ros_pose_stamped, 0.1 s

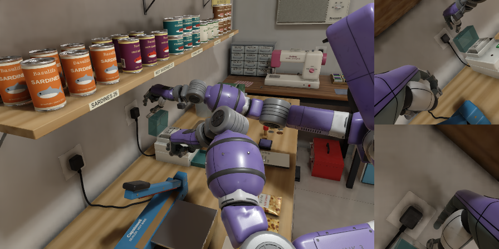R 898 -169 213, 66 -5 -75, 75 1 66, 11, tips 15 28 124, 15 65 125, 6 44 75, -10 40 66. L 641 90 172, 28 -1 -96, -93 25 -27, 0, tips 33 -78 95, 28 -110 122, 5 -40 64, -10 -38 59. Camera 368 643 587, 37 -82 -44, -92 -39 -5
right_pose: {position: {x: 0.8984, y: -0.1694, z: 0.2132}, orientation: {x: 0.666, y: 0.658, z: 0.231, w: 0.265}}
right_gripper: {position: 0.0108}
right_thumb: {thumb_x: 0.0146, thumb_y: 0.0283, thumb_z: 0.1245}
right_index: {index_x: 0.0150, index_y: 0.0648, index_z: 0.1254}
right_middle: {middle_x: 0.0064, middle_y: 0.0436, middle_z: 0.0747}
right_ring: {ring_x: -0.0100, ring_y: 0.0401, ring_z: 0.0658}
left_pose: {position: {x: 0.6413, y: 0.0902, z: 0.1723}, orientation: {x: -0.605, y: 0.783, z: -0.089, w: 0.110}}
left_gripper: {position: 0.0000}
left_thumb: {thumb_x: 0.0328, thumb_y: -0.0784, thumb_z: 0.0947}
left_index: {index_x: 0.0284, index_y: -0.1097, index_z: 0.1217}
left_middle: {middle_x: 0.0054, middle_y: -0.0403, middle_z: 0.0643}
left_ring: {ring_x: -0.0098, ring_y: -0.0376, ring_z: 0.0587}

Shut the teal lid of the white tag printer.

right_pose: {position: {x: 0.8988, y: -0.1693, z: 0.2020}, orientation: {x: 0.668, y: 0.660, z: 0.226, w: 0.258}}
right_thumb: {thumb_x: 0.0145, thumb_y: 0.0285, thumb_z: 0.1245}
right_index: {index_x: 0.0146, index_y: 0.0651, index_z: 0.1254}
right_middle: {middle_x: 0.0063, middle_y: 0.0434, middle_z: 0.0746}
right_ring: {ring_x: -0.0100, ring_y: 0.0401, ring_z: 0.0655}
left_pose: {position: {x: 0.6413, y: 0.0902, z: 0.1722}, orientation: {x: -0.605, y: 0.783, z: -0.089, w: 0.110}}
left_thumb: {thumb_x: 0.0327, thumb_y: -0.0787, thumb_z: 0.0948}
left_index: {index_x: 0.0284, index_y: -0.1099, index_z: 0.1216}
left_middle: {middle_x: 0.0054, middle_y: -0.0403, middle_z: 0.0642}
left_ring: {ring_x: -0.0099, ring_y: -0.0381, ring_z: 0.0588}
